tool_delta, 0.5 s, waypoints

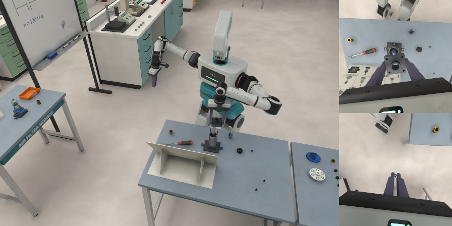R -148 1088 1593, -13 99 5, -38 0 -93, 9. L 272 1089 1161, 0 100 0, 100 0 -10, 65. Base. Camera 1348, -2 65 76, 100 3 0

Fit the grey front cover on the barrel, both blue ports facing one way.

R500500500500500500491 L516492511500501521490 B500500500
